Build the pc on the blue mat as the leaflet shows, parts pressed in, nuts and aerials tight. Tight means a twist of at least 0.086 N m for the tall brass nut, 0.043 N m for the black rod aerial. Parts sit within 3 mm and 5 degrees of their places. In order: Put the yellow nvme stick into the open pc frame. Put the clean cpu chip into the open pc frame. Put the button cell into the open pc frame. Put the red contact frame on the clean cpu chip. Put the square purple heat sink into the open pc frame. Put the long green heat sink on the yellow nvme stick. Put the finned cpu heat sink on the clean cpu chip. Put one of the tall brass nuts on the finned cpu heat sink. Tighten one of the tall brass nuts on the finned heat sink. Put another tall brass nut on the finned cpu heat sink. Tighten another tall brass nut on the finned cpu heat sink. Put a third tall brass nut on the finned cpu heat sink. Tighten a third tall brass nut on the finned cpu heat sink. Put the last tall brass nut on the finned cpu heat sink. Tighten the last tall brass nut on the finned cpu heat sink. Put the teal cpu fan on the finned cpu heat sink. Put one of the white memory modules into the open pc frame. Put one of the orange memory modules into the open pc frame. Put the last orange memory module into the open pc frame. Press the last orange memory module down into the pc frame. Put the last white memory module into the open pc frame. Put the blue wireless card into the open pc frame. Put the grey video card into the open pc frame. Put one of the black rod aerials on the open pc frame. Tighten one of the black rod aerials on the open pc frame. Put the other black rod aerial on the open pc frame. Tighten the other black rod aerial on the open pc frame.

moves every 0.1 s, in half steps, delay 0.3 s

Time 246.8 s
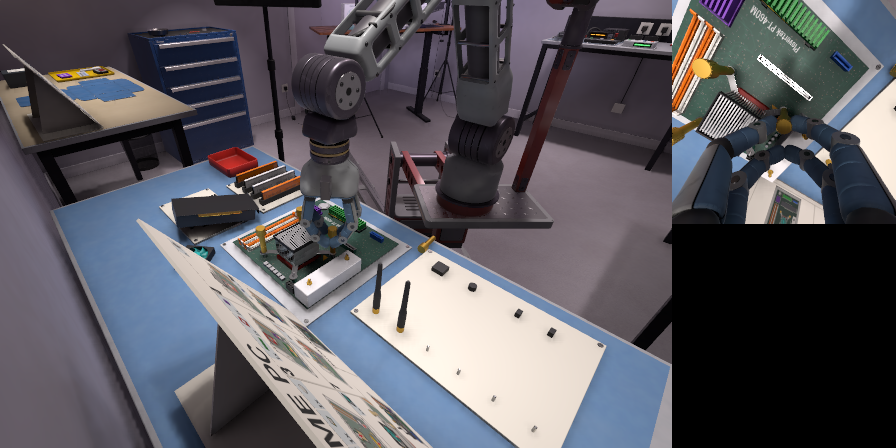C536 R496592365500600500597500476011t519487646i518514646m482506644r482494644e558488422

R490500513500610500500
R491500516500610500500
R495500518500612500500
R499500518500612500500
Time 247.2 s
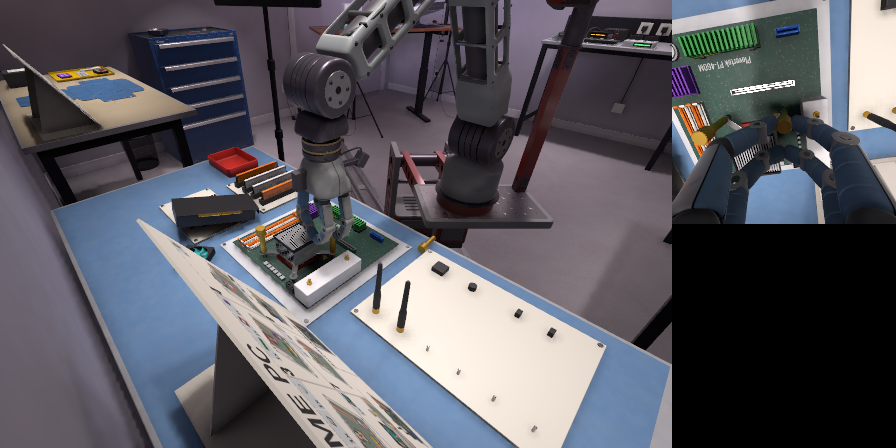C536 R493592367500600500550500413011t519487646i518514646m482506644r482494644e557488423

R502500517500610500500
R505500515500610500500
R508500514500610500500
R511500513498610499500
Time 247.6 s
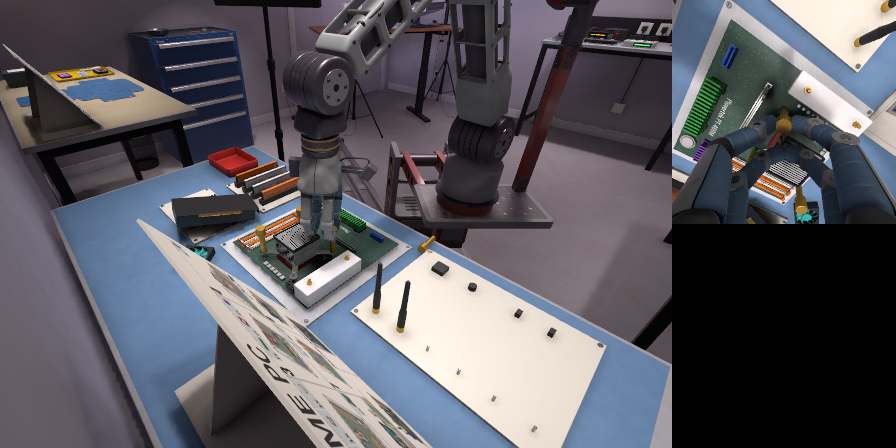C536 R493592371500600500470500405011t519487646i518514646m482506644r482494644e557488424

R513500510498612499500
R515500506500612500500
R516500504500610500500
R516500500500610500500
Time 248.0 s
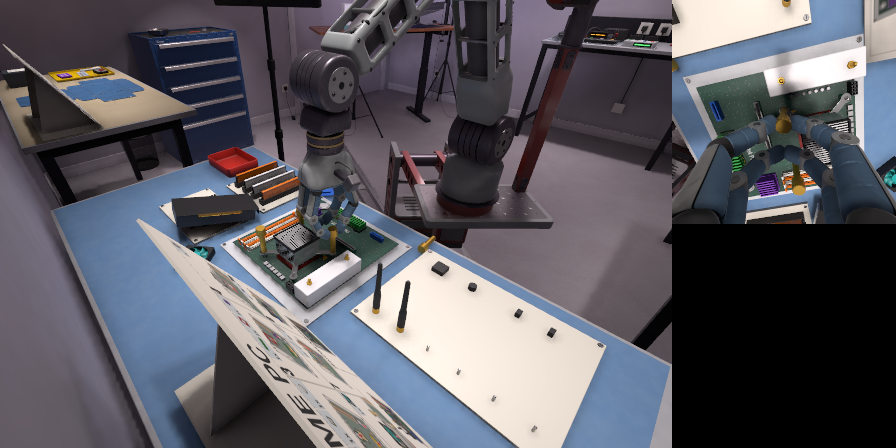C536 R495592373500600500410500456011t519486646i518514646m482506644r482494644e559486426

R515500497501610498500
R516500493501612498500
R514500492500612500500
R511500488500610500500
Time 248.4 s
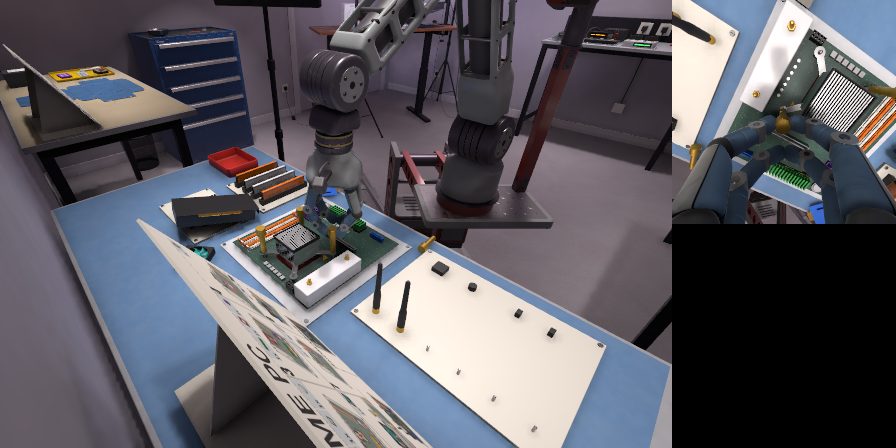C536 R498592373499600500407500536011t519486647i518513646m482506644r482494644e561485428

R508500486500610500500
R504500484498612499500
R500500484498612499500
R498500483501610498500
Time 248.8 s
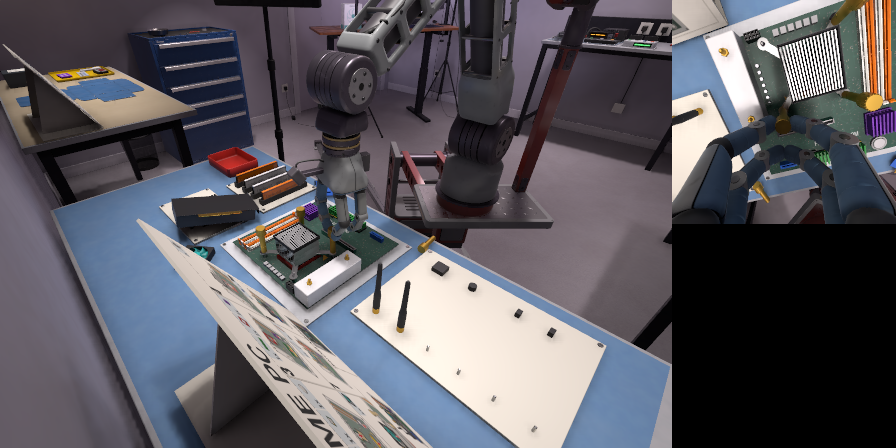C536 R501592371500600500462500593011t519486647i518513646m482506644r482494644e563485427

R495500485501602498500
R496500491500566500500
hold
Rt500511495i500484493m500492496r500508496
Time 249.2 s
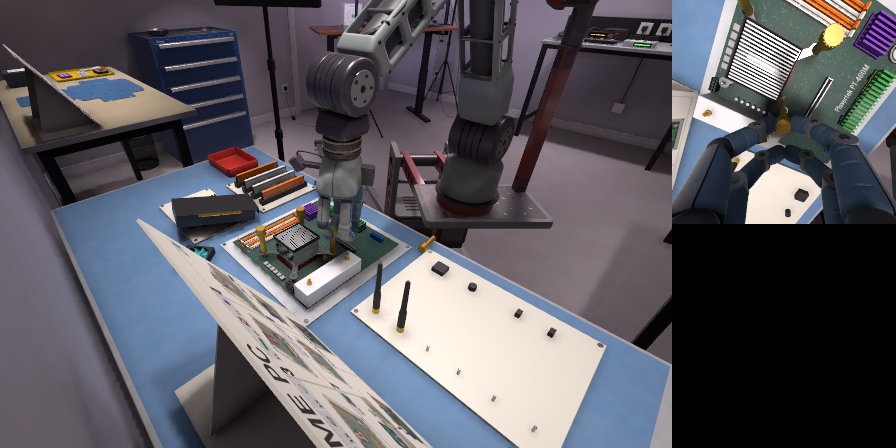C536 R501592368500600500541500591011t519486647i518513646m482506644r482494644e562486425

R500500500500500500500t500507497i500490496m500497499r500502499
Rt500506498i500492497m500499500r500501500
Rt500505499i500494498m500499500
R500500500500494500500t500502499i500497499r500501499
R502500501500482500500t500500499i500499500m500500499
R505500507500446500500t500499500i500500499r500500499
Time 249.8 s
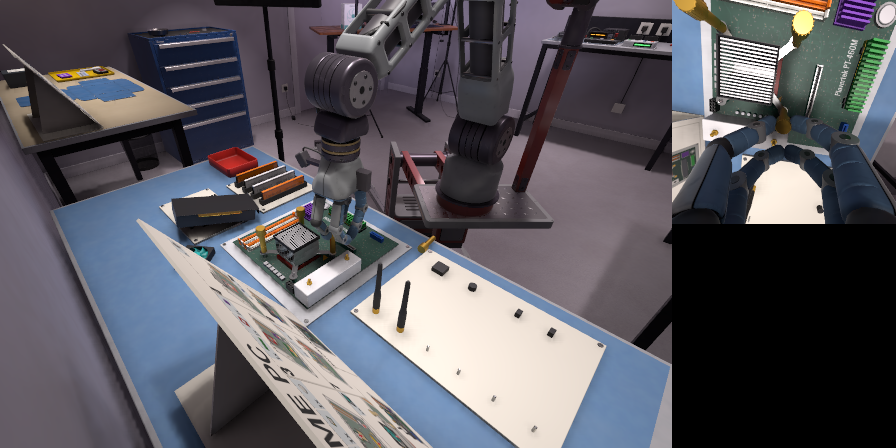C536 R500592367500600500558500581012t519486647i518514647m482507644r482493645e561486424

R505500515500408500500t500499500m500501500
R502500517500390500500t500499500i500501500m500501500r500499500
R499500518500388500500t500497500i500503500m500503500r500497500
R497500517500388500500
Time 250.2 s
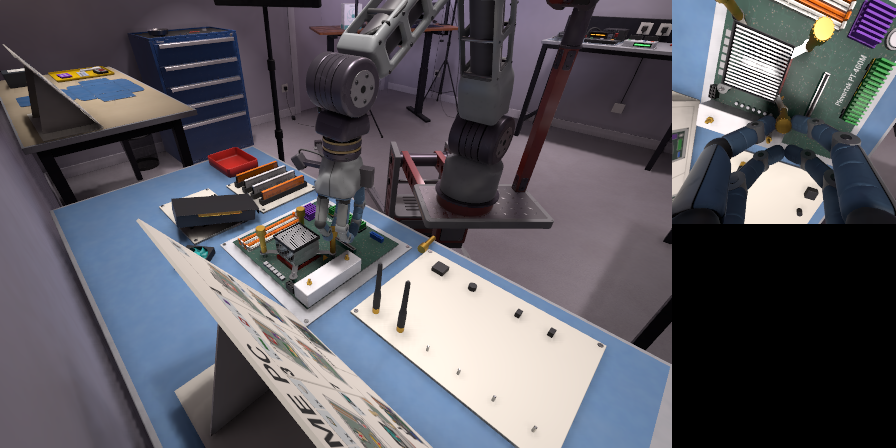C536 R501592368500600500533500594015t519484647i518515647m482507644r482493644e562486425

R493500517499386502500t500499500m500504501r500496501
R489500515499386502500t500501500m500506502r500494502
R487500511502388501500m500506502r500494502
R484500507502388501500r500495502
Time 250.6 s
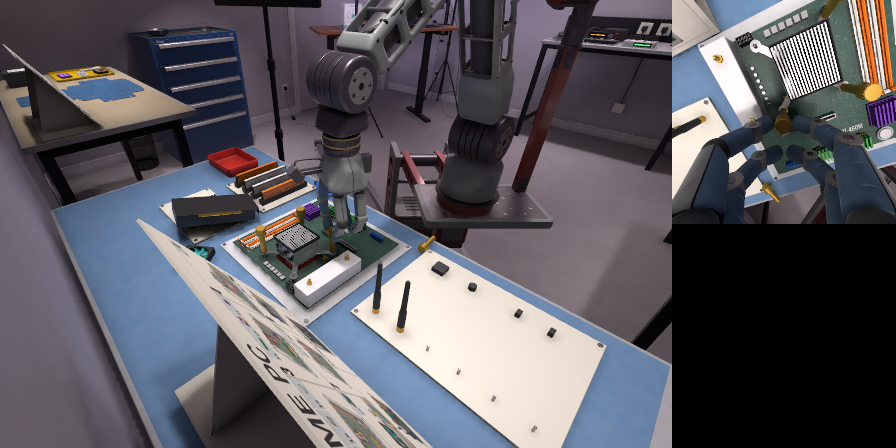C536 R501592372500600500453500588020t519481647i518518646m482510644r482490644e562485427

R484500504500386500500m500503501
R483500502500386500500r500498501
R482500499499386502500
R484500496499388502500m500501500r500499500
